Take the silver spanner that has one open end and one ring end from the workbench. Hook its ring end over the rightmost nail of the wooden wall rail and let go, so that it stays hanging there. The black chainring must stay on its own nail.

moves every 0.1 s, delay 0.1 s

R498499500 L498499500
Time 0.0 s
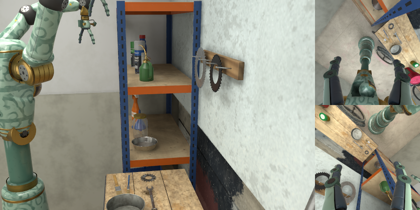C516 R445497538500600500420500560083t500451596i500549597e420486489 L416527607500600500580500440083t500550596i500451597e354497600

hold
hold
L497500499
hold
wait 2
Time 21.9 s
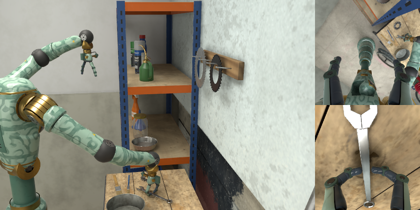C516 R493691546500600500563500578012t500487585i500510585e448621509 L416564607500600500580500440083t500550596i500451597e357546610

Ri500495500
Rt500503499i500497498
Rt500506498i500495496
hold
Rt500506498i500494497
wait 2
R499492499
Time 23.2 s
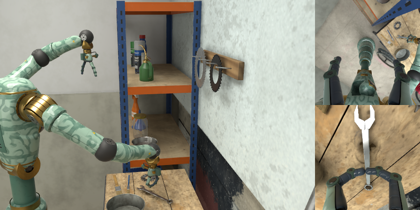C516 R495676544504600501562497579000t500492583i500501582e451615499 L416564607500600500580500440083t500550596i500451597e357546610

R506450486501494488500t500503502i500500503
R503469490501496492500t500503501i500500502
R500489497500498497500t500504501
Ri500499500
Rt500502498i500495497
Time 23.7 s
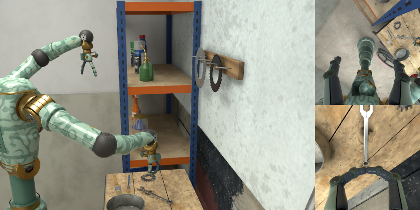C516 R497662541515599502556490582000t500495585i500503585e453607490 L416564607500600500580500440083t500550596i500451597e357546610

Rt500502498
hold
R498503500t500500498i500499498
R497508502500501501500t500494500i500507500
R496514504500501502500t500489500i500515500
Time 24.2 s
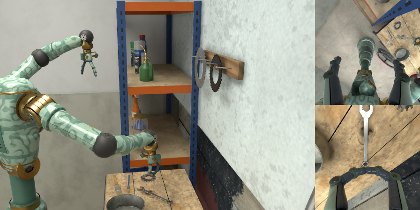C516 R497664541515599502556490582000t500493584i500502584e453607490 L416564607500600500580500440083t500550596i500451597e357546610

R495520505500502503500t500489501i500515500
R495524505500502504500i500511500
R495527505500502504500
R495528505499503505500
R495528505499504506500t500500499
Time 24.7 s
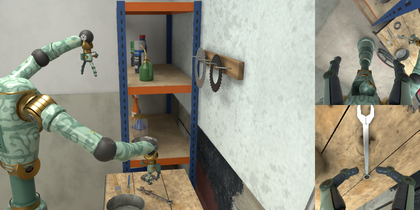C516 R495677544508600501560495580025t500482585i500518585e451614497 L416564607500600500580500440083t500550596i500451597e357546610

R496525504500503505500
R497521502500502503500
R497515501500501502500
R497511500
R498506500
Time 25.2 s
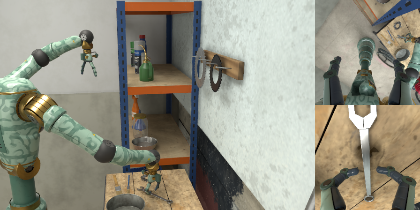C516 R494689545500600500563500578026t500482584i500518585e449620507 L416564607500600500580500440083t500550596i500451597e357546610

hold
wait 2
R499499499
R499501499
R498502500
R498502500
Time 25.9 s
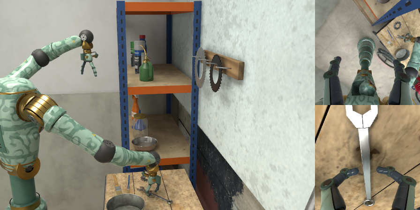C516 R494691545500600500563500578026t500482584i500518585e448621509 L416564607500600500580500440083t500550596i500451597e357546610

R498502499
R498502499
R498502500
R498502500
R498498499t500500501
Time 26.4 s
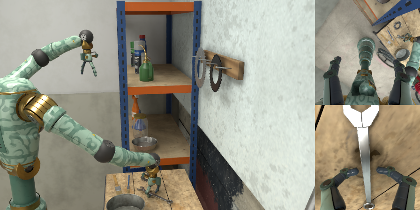C516 R494692545500600501563499578026t500482584i500518584e448622510 L416564607500600500580500440083t500550596i500451597e357546610

Ri500500502
Ri500500501
hold
hold
hold
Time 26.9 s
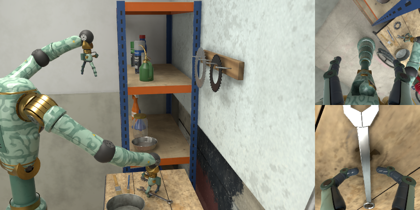C516 R494692545500600500563500578026t500482584i500518585e448622510 L416564607500600500580500440083t500550596i500451597e357546610

R498498500
R498497500t500505500i500495500
R498497500
Ri500495500
Rt500502500i500495500
Rt500502500i500495500
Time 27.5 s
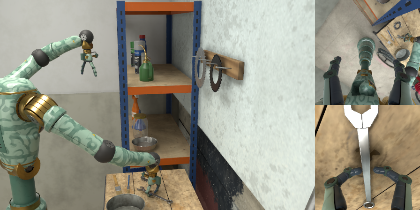C516 R494691546500600500563500578016t500486584i500513585e448622509 L416564607500600500580500440083t500550596i500451597e357546610

Rt500502500i500495500
Rt500503500i500495500
Rt500498500i500495500
Rt500500499i500498498
Rt500503498i500495496
Rt500505497
Rt500505498i500495498
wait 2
R498498499i500494497
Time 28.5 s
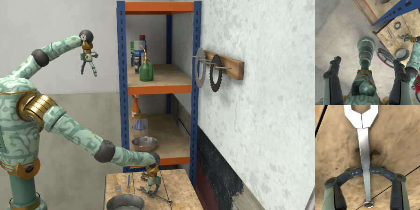C516 R494691545500600500563500578009t500488584i500507584e448622509 L416564607500600500580500440083t500550596i500451597e357546610

hold
R498497500
R498496500
R499495500
R499495499
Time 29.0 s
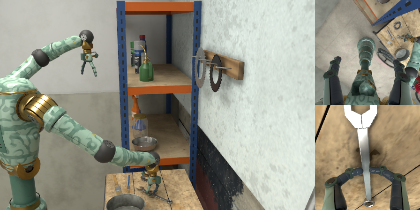C516 R494691545500600500563500578008t500488584i500507585e448621509 L416564607500600500580500440083t500550596i500451597e357546610

R498494499
R498493500
R498491500
R498491500
R498494499
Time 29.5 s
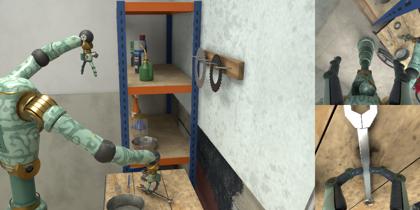C516 R494687546500600500563500578008t500489584i500507585e449620507 L416564607500600500580500440083t500550596i500451597e357546610

R498496499
hold
hold
R498494500
R498489500
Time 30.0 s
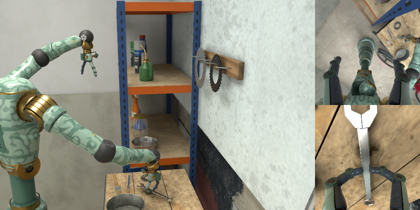C516 R494686545500600500563500578008t500488584i500507585e449620506 L416564607500600500580500440083t500550596i500451597e357546610

R499481498499500499500
R500474497
R501466495496497496500
R502459493494494492500
R503456490493493489500
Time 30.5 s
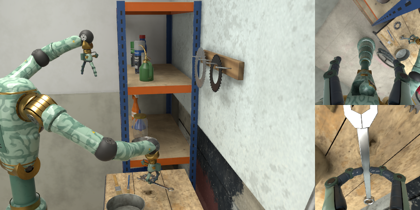C516 R495671543507600495559500580008t500489584i500507585e452613498 L416564607500600500580500440083t500550596i500451597e357546610

R505455488492494489500t500505498i500493496
R507455486492494489500
R507456485493493489500
R508457484494493489500
R509457482494493488500
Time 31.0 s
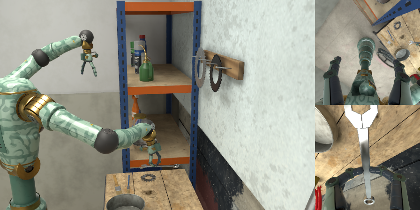C516 R500647536529594484549500587008t500489585i500508585e454601488 L416564607500600500580500440083t500550596i500451597e357546610

R510458482494493488500
R510459481494493488500
R511459480494493488500
R512460480495493488500
R512460480495493488500
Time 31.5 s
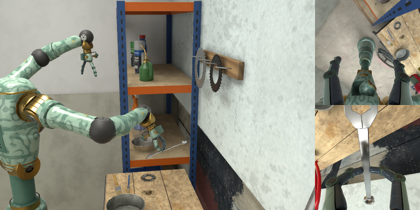C516 R506627526550584480538500593008t500489585i500508585e453590481 L416564607500600500580500440083t500550596i500451597e357546610

R512460479495493487500
R514461479496493486500
R514462479496493486500
R514463479497493487500
R515463479497493487500
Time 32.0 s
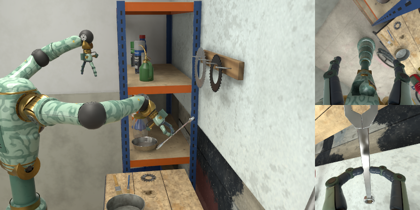C516 R515606515572567482525500597008t500489585i500508585e448574472 L416564607500600500580500440083t500550596i500451597e357546610

R515465480497493486500e488485490
R515466482497493485500
R516468483498493486500
R516470483499493486500
R515471485499492486500
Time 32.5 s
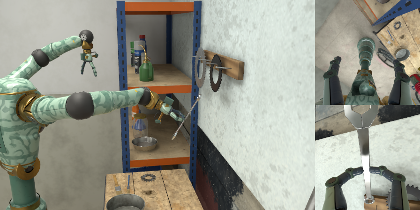C516 R526586504590543491510499599008t500489585i500507585e440564466 L416564607500600500580500440083t500550596i500451597e357546610

R515473487499492486500
R515475489499493486500
R515477490500493485500
R515479492501493485500
R514481494501493486500
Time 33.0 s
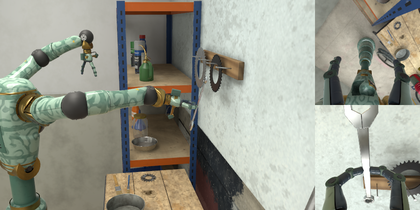C516 R536572499598517505496499600008t500489585i500507585e439565464 L416564607500600500580500440083t500550596i500451597e357546610

R512485497500494488500
R509489499501495490500
R506492499501496493500
R503494500501497495500
hold
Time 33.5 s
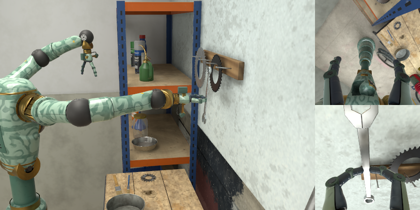C516 R542567498599501513487500599008t500489585i500507585e441569465 L416564607500600500580500440083t500550596i500451597e357546610

hold
hold
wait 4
R498498502
R499497506500500499500
R500497509500500498500
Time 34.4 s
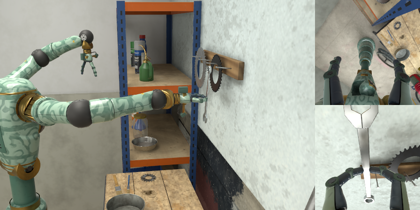C516 R542567499599500514486499599008t500489585i500507585e442571466 L416564607500600500580500440083t500550596i500451597e357546610

R502496510500500498500
R504496512501500497500
R506497512501500496500
R508498509501500496500
R508498505
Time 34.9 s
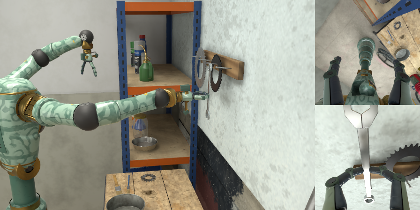C516 R545566505599495514486499599008t500489585i500507585e447576470 L416564607500600500580500440083t500550596i500451597e357546610

R508499503
R508500501
R508500501
R508500501
R508500501
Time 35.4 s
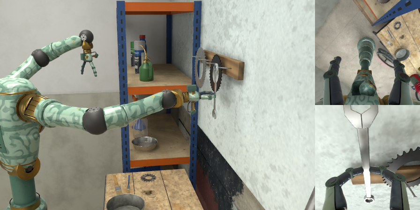C516 R551566506599493514486499599008t500489585i500507585e451580475 L416564607500600500580500440083t500550596i500451597e357546610

R508500501
R506500501
R504501501
R501502501
R498502500
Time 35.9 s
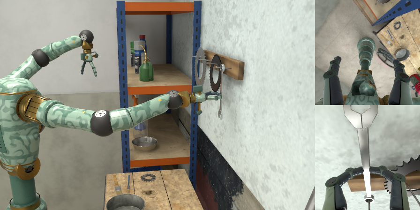C516 R556567507599493514486499599008t500489585i500507585e454584482 L416564607500600500580500440083t500550596i500451597e357546610

R497501499
hold
hold
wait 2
R496499500
hold
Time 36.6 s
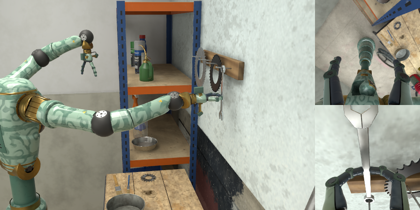C516 R557568507599493514486499599008t500489585i500507585e455584482 L416564607500600500580500440083t500550596i500451597e357546610

hold
hold
Rt500503498i500496498
Rt500499500i500499500
Rt500498500i500502500
Rt500495500i500505500
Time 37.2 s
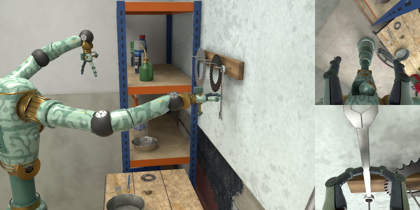C516 R556568507599493514486499599009t500488585i500507585e454584482 L416564607500600500580500440083t500550596i500451597e357546610

Rt500492500i500510500
Rt500495500
Rt500498499
hold
hold
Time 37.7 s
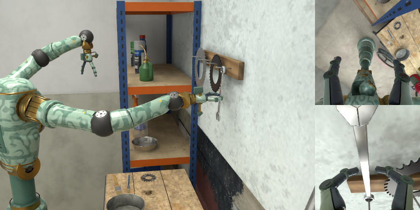C516 R556568507599493514486499599025t500482584i500517585e454584482 L416564607500600500580500440083t500550596i500451597e357546610

hold
R495500499t500490500i500510500
R491500499t500485505i500521509
R485499497t500478512i500528512
R479498496t500478511
R472499497i500512502
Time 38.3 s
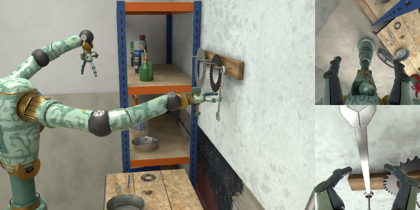C516 R554568507599493514486499599060t500466591i500537594e452582478 L416564607500600500580500440083t500550596i500451597e357546610

R465500497t500492501i500504500
R462501495
R461502494
R463503494
R468503495
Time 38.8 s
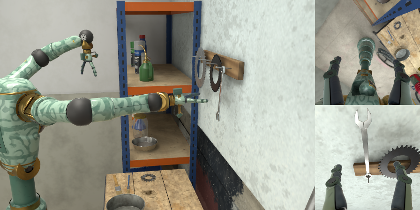C516 R536569505599493514486499599083t500450597i500549597e440568464 L416564607500600500580500440083t500550596i500451597e357546610

R474503496
R480502498
R487500498
R494500499
hold
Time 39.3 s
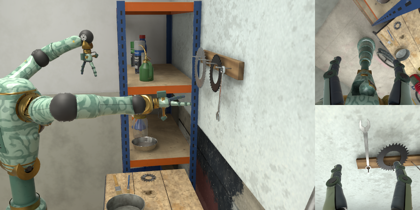C516 R524570502599493514486499599083t500450597i500549597e431564458 L416564607500600500580500440083t500550596i500451597e357546610

hold
R498498500
hold
hold
hold
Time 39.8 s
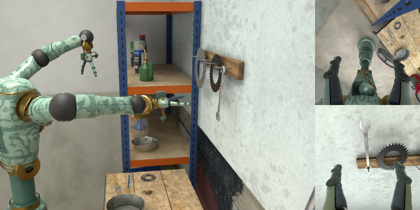C516 R524570503599493514486499599083t500450597i500549597e431564458 L416564607500600500580500440083t500550596i500451597e357546610

hold
hold
hold
hold
hold
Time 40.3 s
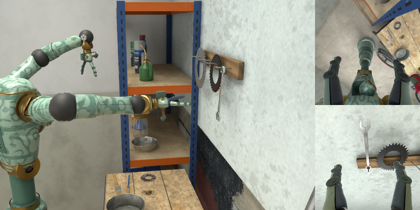C516 R524570503599493514486499599083t500450597i500549597e431563458 L416564607500600500580500440083t500550596i500451597e357546610

done
